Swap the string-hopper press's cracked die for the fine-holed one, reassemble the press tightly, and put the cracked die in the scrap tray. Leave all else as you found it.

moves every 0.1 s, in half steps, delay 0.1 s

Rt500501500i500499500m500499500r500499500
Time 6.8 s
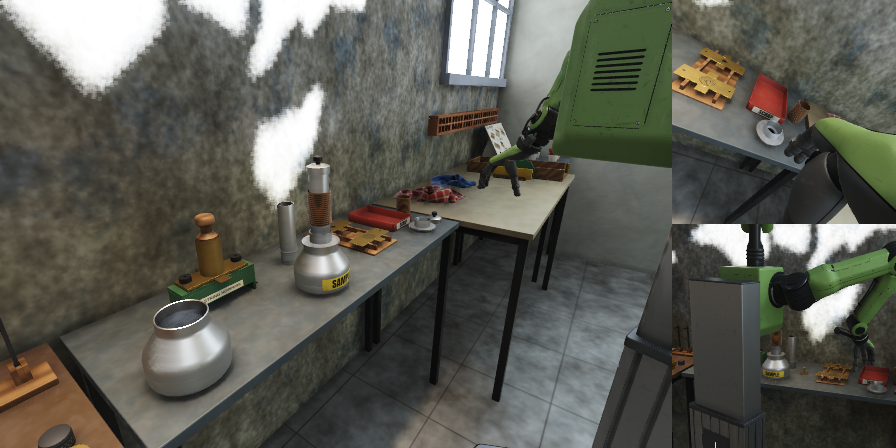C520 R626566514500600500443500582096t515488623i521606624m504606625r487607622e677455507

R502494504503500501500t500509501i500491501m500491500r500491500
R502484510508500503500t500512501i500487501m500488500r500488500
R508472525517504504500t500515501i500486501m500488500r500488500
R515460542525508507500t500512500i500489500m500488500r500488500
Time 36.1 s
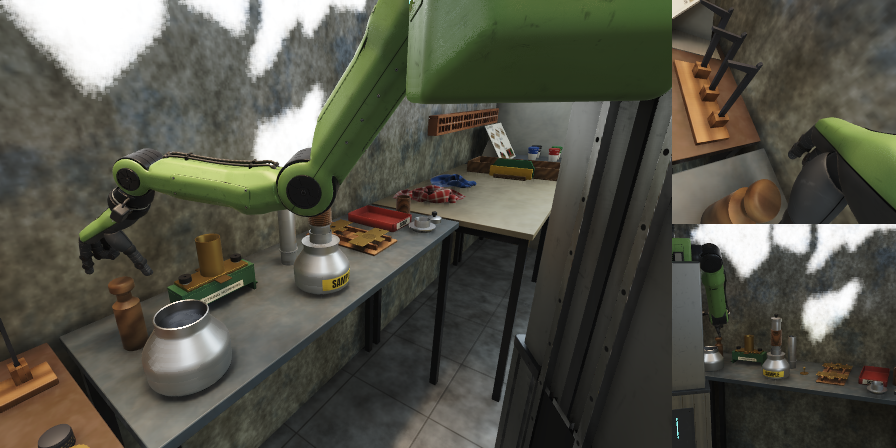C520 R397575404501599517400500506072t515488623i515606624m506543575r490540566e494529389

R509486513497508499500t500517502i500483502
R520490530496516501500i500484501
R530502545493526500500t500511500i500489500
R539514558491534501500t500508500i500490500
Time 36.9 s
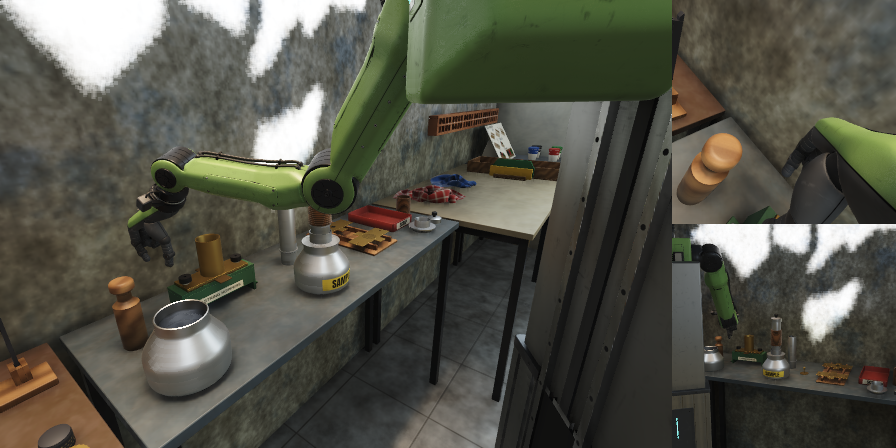C520 R409577422503600506409500542031t515514625i515576626m506543575r490540566e502531399

R534524547493526504500t501507499i501490498m500500497r500500498
R521524532497516502500t500500499i500499500m500501500r500500501
R512522518498508501500t500501500i500503500m500500501r500500501
R506514508r500500501
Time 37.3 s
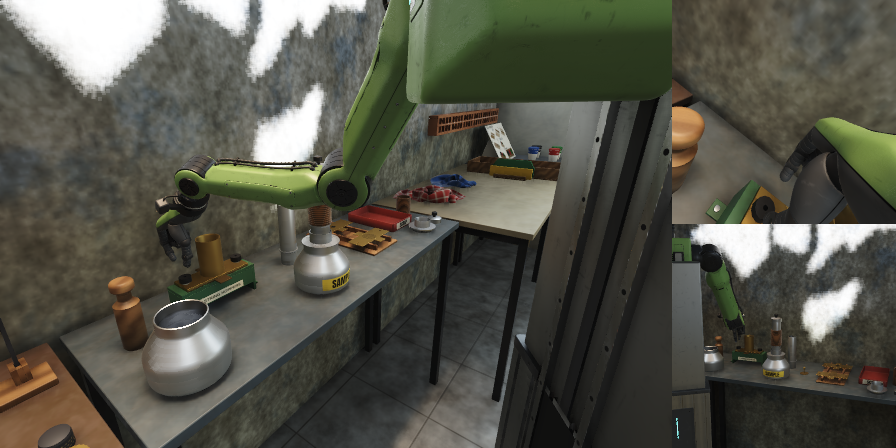C520 R415582430501600502417500556024t515519624i515572625m506544573r490540566e508532405

hold
hold
hold
R500512500
R500526500498500501500
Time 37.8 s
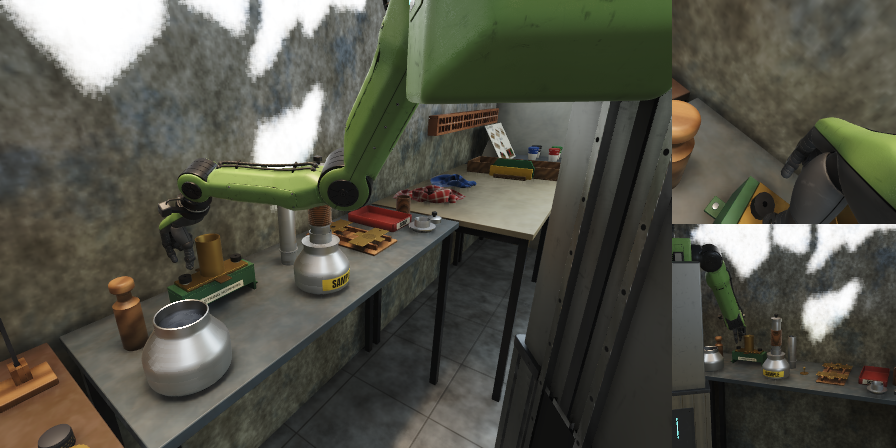C520 R415583431501600502418500557027t515518624i515575625m506543574r490540566e508532405

R501534497
R502534499498500501500
R500528500
R500522500
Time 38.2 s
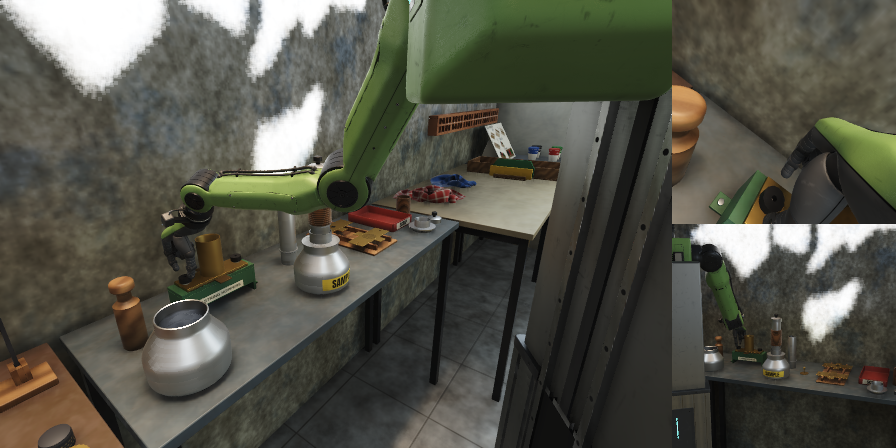C520 R415590431500600500418500557027t515518624i515575625m506543574r490540566e508532404

R500516500
R500512500500500500500t500505500i500496500
Rt500513500i500489500
Rt500513500i500489500
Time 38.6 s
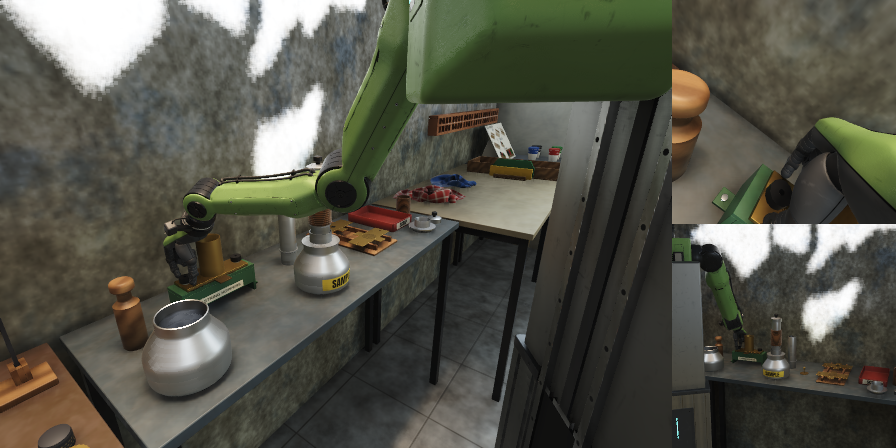C520 R415593431500600500417500556025t515519624i515575625m506543574r490540566e507532404

Rt500507500i500492500
Rt501511497i501490497m500500499r500500499
Rt504530488i505472488m500500497r500500497
Rt506545475i508458475
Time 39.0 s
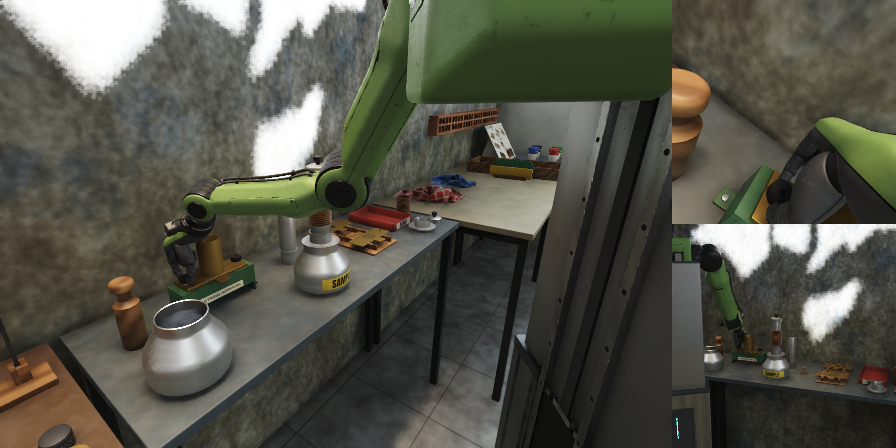C520 R415593431500600500417500556011t515528624i517565625m506543573r490540565e507532404

Rt507547473i508457473m500500497r500500497
R497498499501498502500t508548472i507455471m500500497r500500497
R497498499508488497500m500500497
R496498498514476493500m500500497r500500497
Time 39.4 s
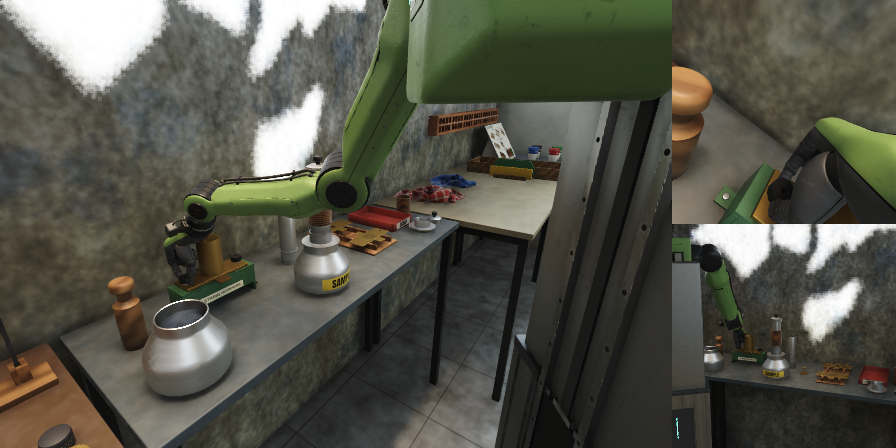C520 R416593431500600501417500555009t515531624i516565625m506544570r490540561e508532403

R493498497519466490500t507544474i509454472m500500497
R493498497522462490500t505543476i509455474m500500497r500501497
R494498494525460491500t504541477i509456475m500500497r500501497
R496498493526458492500
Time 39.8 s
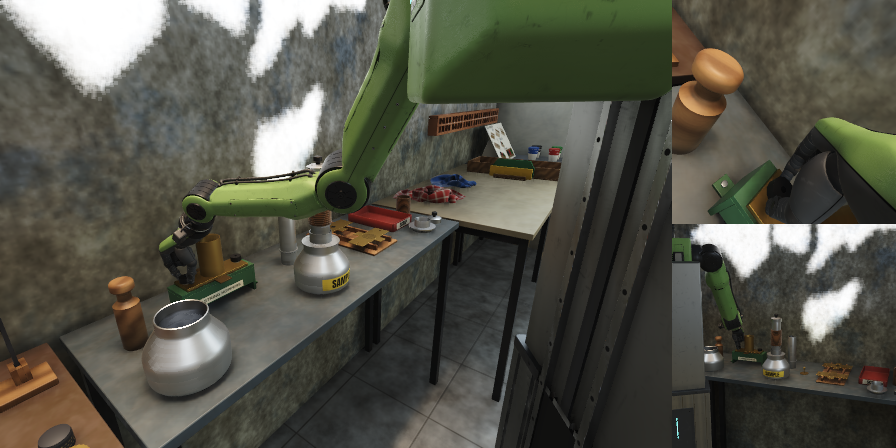C520 R416593431506598518405500530008t518532623i515566625m506544565r490541558e507533402

R496500493526458495500t502540478i509457476m500501498r500501498
R497500492527460497500t502540479
R497500492528460498500r500502499
R497500492529460500500t502539479m500501499
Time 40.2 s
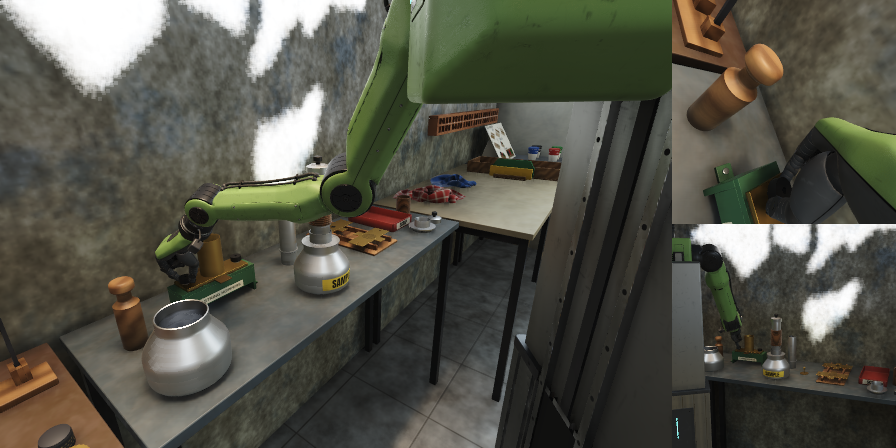C520 R416593431502594535400500505009t518532624i515566625m506544563r490542556e509534401

R497500492526464502500
R498500494522472505500t500531486i506467485
R497500495512484504500t500511497i502488497m500499500
R497500495506492501500t500499500i500501500m500499501
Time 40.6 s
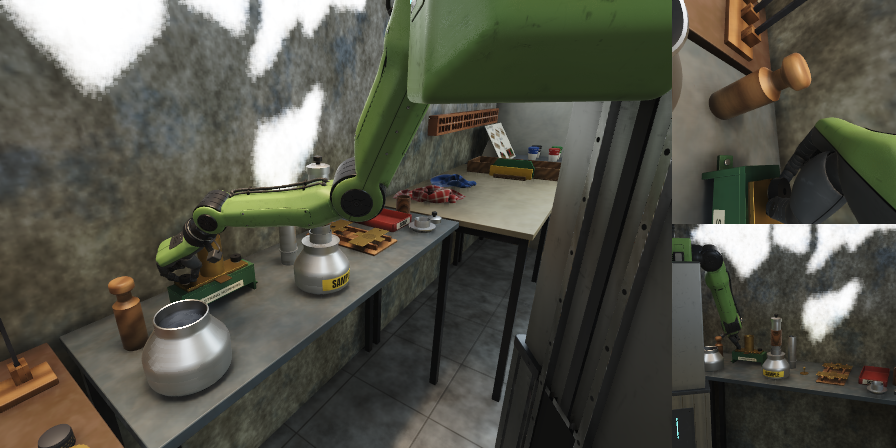C520 R416593430491587549401500483010t517531624i515565625m506545563r490544555e513536401

R498500497t501499500i500503500
R499500498500500500500t501499499i500504500
Rt501498499i500505500
Rt500493500i500505501m500499505r500498504
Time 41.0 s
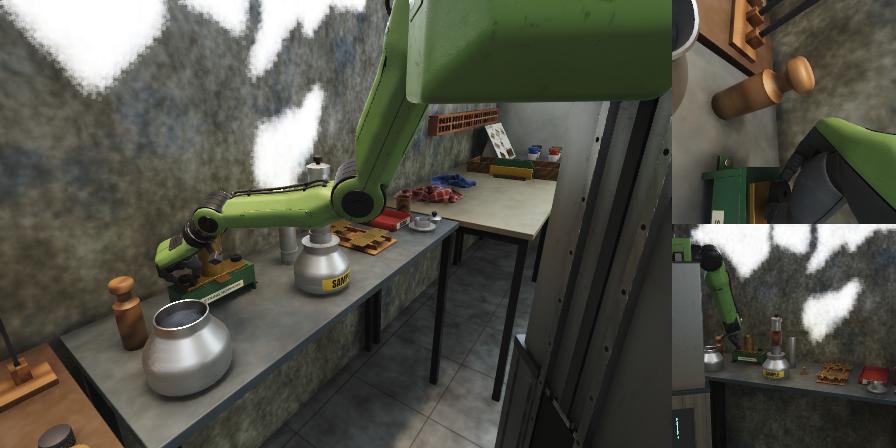C520 R416593430490586550402500481015t517527624i515569625m506544564r490544555e514536400

Rt498493500i500502500m500500506r500499505
R500500500498502501500t498495501m500500506r500499505
R498498501492512498500t498499500m500500506r500499506
R498498504483522497500i500501500
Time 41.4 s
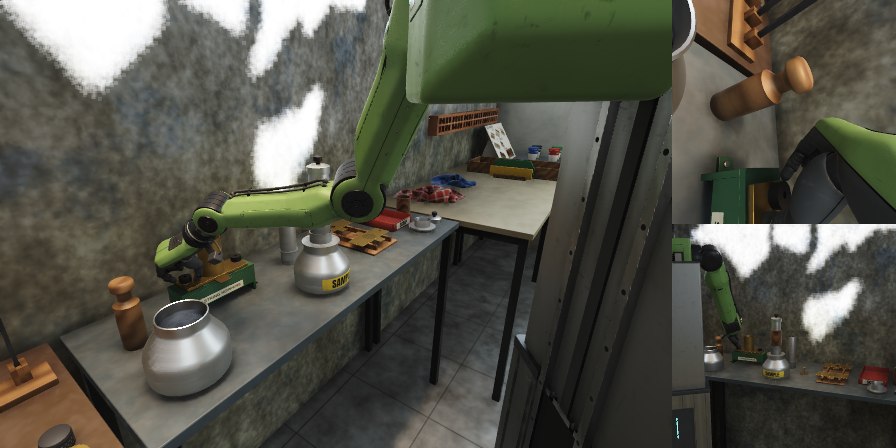C520 R415593430491587549402499483023t516520624i515571625m506544570r490542561e514536400

R496498505477532498500r500499504
R498500504473536499500t500501500m500500501r500499502
R496496505472540502500
R499498506473540503500
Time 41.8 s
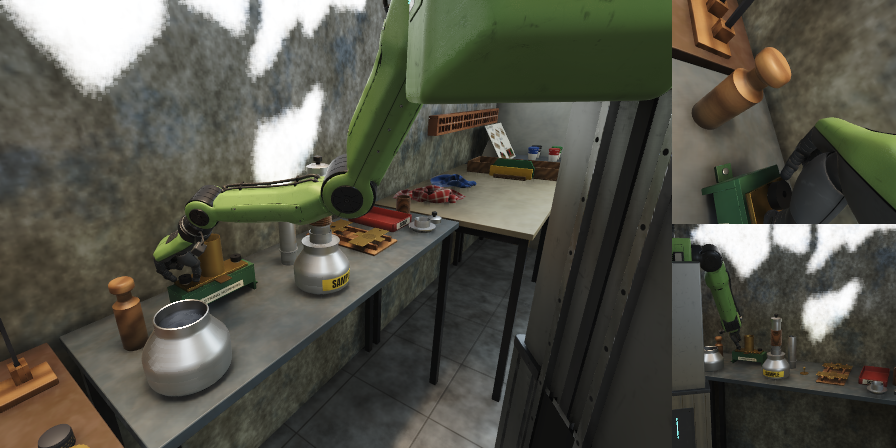C520 R415593430503595532400500510022t515521624i515572625m507543574r490540566e509534401

R500498507474540505500
R502498506476540507500
R501498504477540508500
R501498504478540510500
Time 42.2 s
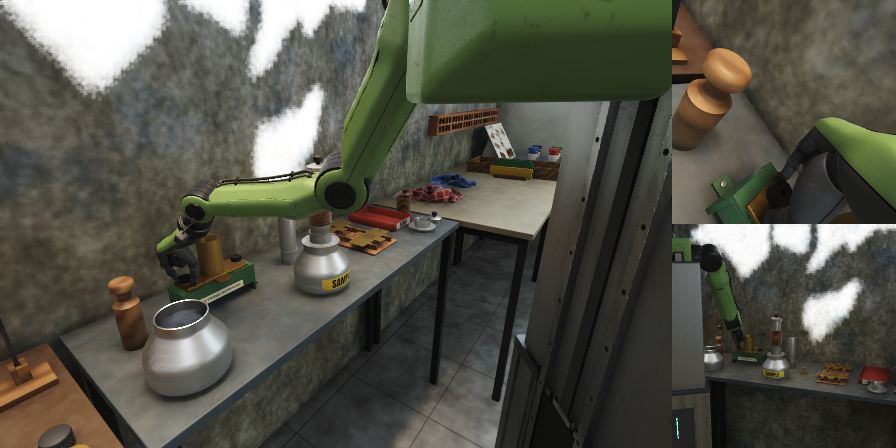C520 R415593431505599515406500535022t515521624i515572625m507543574r490540566e507533402

R501498504481536510500
R502500503484528508500t500503500i500498500
R501500502492516506500t500511501i500490501
R500500500497506502500
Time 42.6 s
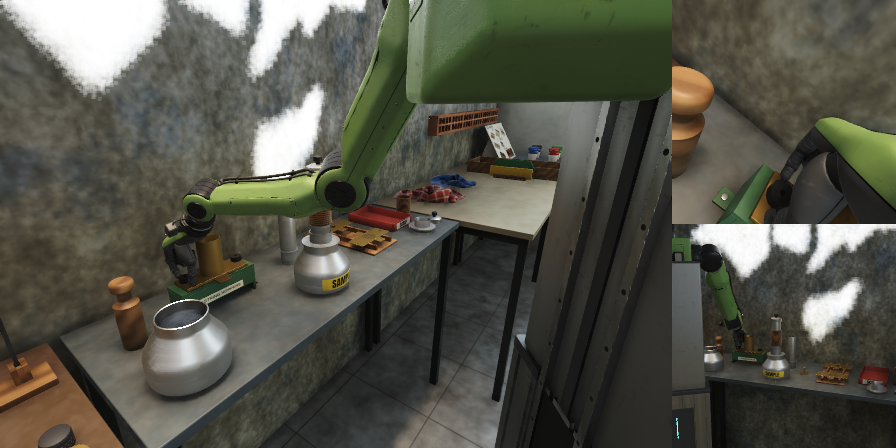C520 R415593431500600500417500556017t515525624i515570625m507543574r490540566e507532404

R500500500t500501500i500497500
Rt501513495i502489495m500500499r500500499
Rt503529487i505473487m500500497r500500497
R500500500502498499500t505542478i507461478
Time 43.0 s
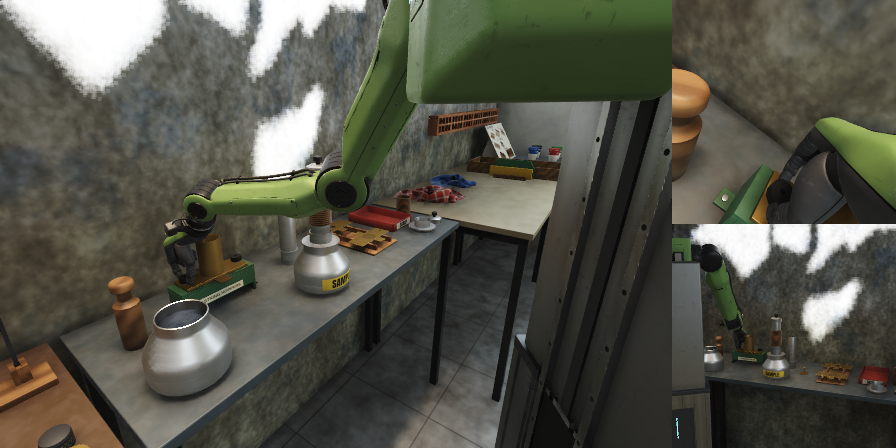C520 R415593431500600500418500557011t515528624i516564625m507543573r490540565e508532404

R499498498508488497500t506545475i507459475m500500497r500500497
R497498495514476493500t507546473i507457473m500500497r500500497
R497498495519466490500t507546473m500500497
R495498496522462490500m500500497r500500497
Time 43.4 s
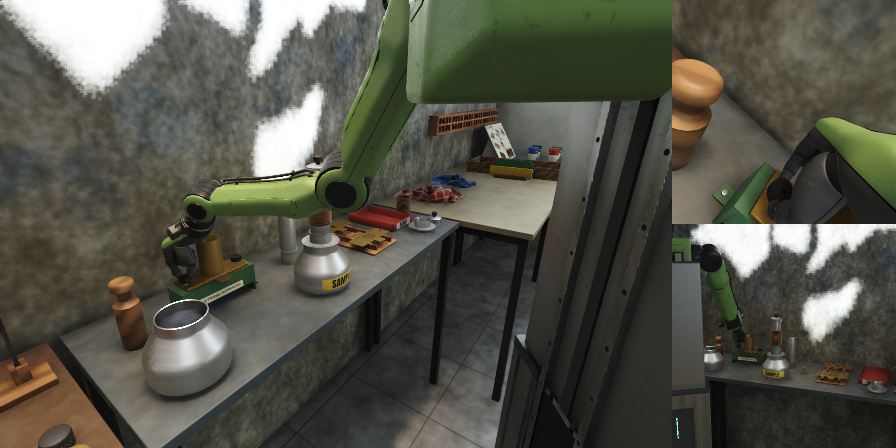C520 R416593431503600507412500547008t516531623i516565624m507544569r490540561e507532403

R495498496525458491500t506545474i509455472m500500497
R496498493526458492500m500500497r500501497
R496500493526458495500
R498500494527458497500t504544475i509455473m500501498r500501498
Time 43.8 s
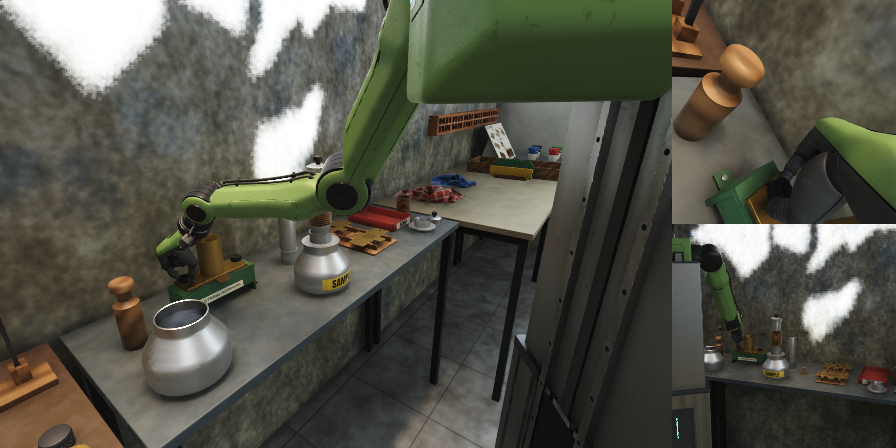C520 R416593431505596527401500516008t517531623i515565624m507544565r490541558e508533402

R498500494528458498500
R498500494529460500500
R498500494526466502500t504543475i509456473m500501499r500501499
R498500494521472503500
